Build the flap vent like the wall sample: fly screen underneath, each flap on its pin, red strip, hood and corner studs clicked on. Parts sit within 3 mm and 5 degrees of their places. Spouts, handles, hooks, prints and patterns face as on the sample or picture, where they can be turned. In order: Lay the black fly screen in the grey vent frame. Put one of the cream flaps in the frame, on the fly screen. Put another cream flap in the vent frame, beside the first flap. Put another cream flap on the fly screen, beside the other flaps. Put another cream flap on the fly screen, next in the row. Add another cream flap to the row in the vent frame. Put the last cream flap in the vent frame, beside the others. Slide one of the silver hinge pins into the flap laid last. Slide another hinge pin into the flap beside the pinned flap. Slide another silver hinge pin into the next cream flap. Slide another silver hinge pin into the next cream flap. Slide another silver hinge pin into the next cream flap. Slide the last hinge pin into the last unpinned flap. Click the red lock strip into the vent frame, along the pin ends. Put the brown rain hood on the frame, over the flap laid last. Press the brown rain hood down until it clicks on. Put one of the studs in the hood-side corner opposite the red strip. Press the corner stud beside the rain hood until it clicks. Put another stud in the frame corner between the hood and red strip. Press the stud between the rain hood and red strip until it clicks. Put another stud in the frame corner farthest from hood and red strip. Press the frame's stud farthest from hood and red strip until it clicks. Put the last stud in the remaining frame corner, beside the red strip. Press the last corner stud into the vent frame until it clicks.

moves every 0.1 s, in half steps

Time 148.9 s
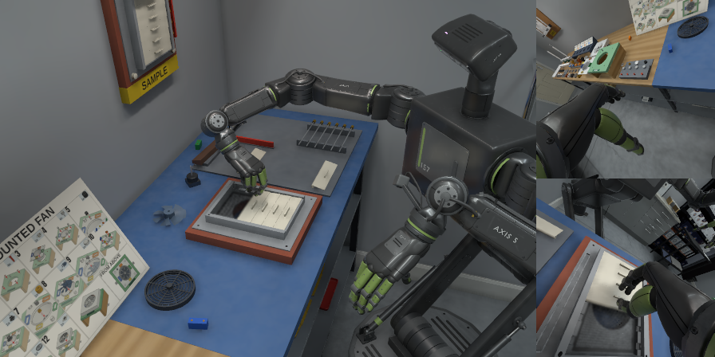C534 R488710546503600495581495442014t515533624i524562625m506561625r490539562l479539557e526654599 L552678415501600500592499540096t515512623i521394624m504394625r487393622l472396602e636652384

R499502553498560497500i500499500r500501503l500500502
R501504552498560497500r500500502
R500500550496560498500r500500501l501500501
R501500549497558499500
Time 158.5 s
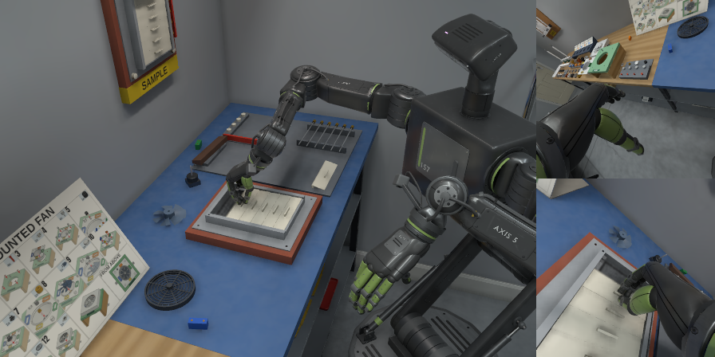C534 R479718543506600497407506537000t515539623i523553625m506554625r490542556l478542551e530655606 L552678415501600500592499540096t515512623i521394624m504394625r487393622l472396602e636652384

Rt501500500i500499500m500499500
Rt500498500i500502500m500502500
R502494499t500496500i500505500m500504500
R502478499m500504500
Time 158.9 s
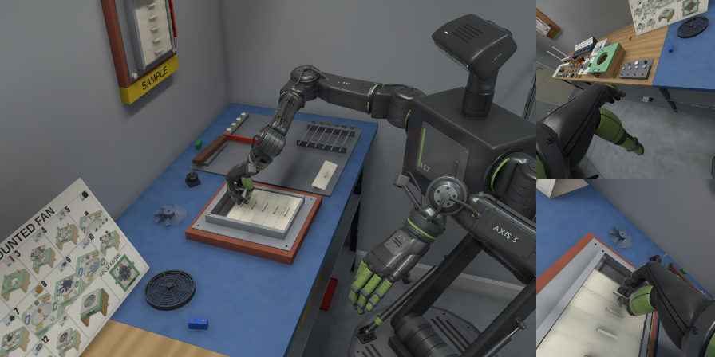C534 R479718543506600497407507537004t515536624i523555625m506556625r490542556l478542551e530655606 L552678415501600500592499540096t515512623i521394624m504394625r487393622l472396602e636652384

R503460501t500498500i500505500m500504500r500500501l500500501
R503454501m500503500r500500503l500498504
R501456502t500499500m500503500r500499504l500499503e502478499
R501472502i500501500r500498507l501498505e502484503
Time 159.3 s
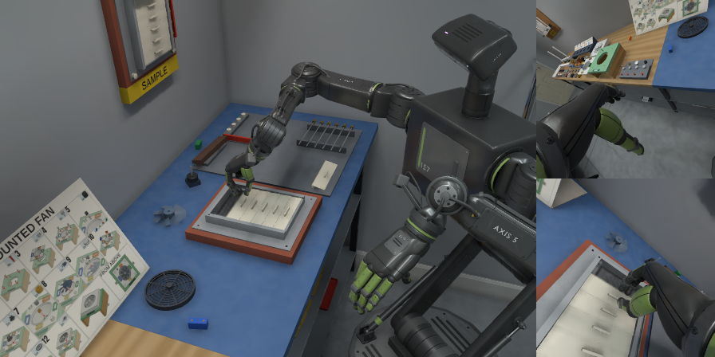C534 R479710543506600497407506537011t515534624i523560625m506560625r490542559l478541554e530652606 L552678415501600500592499540096t515512623i521394624m504394625r487393622l472396602e636652384

Ri500501500r500499505l500500503
Rm501500500r500500504l500500503
Rt500499500r500500502l500500502
R502494499t500499500r500500502e499498498 L503496501e496508501
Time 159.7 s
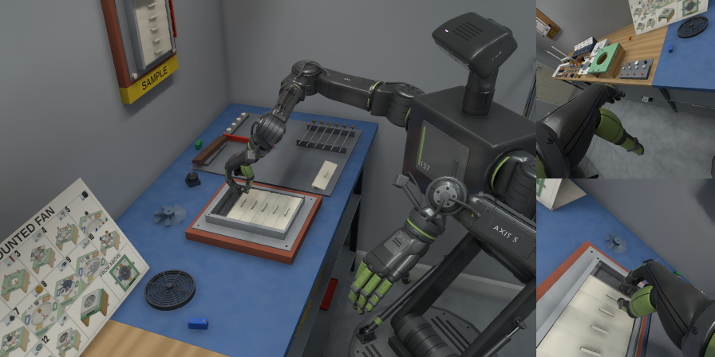C534 R479709544506600497407507537012t515533624i523561625m506561625r490540564l478540558e530652606 L552678415501600500592499540096t515512623i521394624m504394625r487393622l472396602e637652384

R502486499t500499500e499490498 L503486501e496500501
R503474501t500500501l500500501e500476500 L503474501e498478501
R501464502e500466500 L501464502e500464500
R501468502l501499501e500470500 L501468502e500468500
